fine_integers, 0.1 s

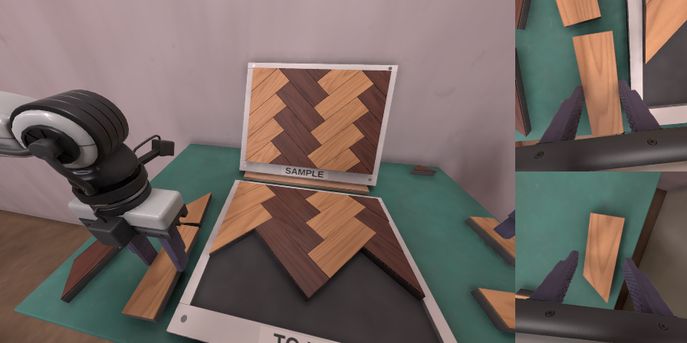R 437 -512 59, 0 0 -100, 5 -100 0, 69. L 289 204 47, 0 0 -100, -2 -100 0, 53. Base. Camera 156 12 373, 79 11 -60, 14 -99 0
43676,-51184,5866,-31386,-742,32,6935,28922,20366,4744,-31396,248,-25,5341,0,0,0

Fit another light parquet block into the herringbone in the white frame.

43669,-51176,5843,-31386,-741,30,6935,28917,19659,6644,-31393,522,-25,4346,1,1,3
